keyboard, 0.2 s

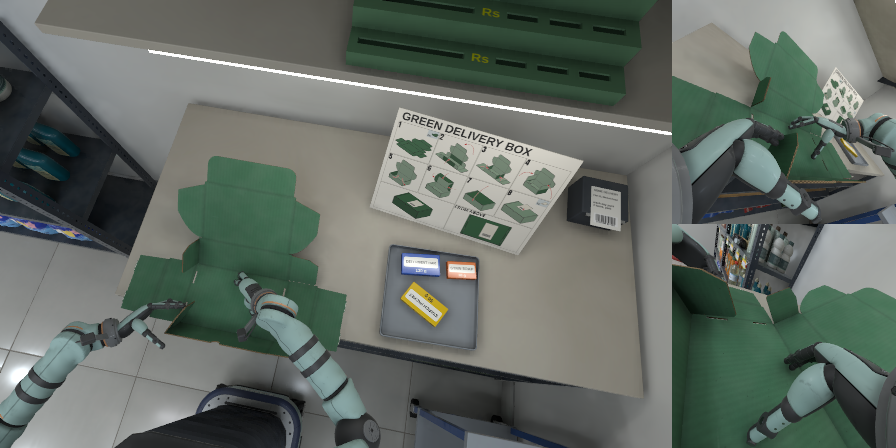R -223 996 161, -28 96 -10, -48 -4 88, 81, tips 13 -10 103, 18 89 104, 4 89 106. L -381 943 88, 95 13 -29, -24 -29 -93, 81, tips 13 11 103, 18 -90 104, 4 -90 105. Base. Camera 1861, 1 94 34, 100 -1 0

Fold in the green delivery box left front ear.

L> d17 f7 s17 middle -1 0 0
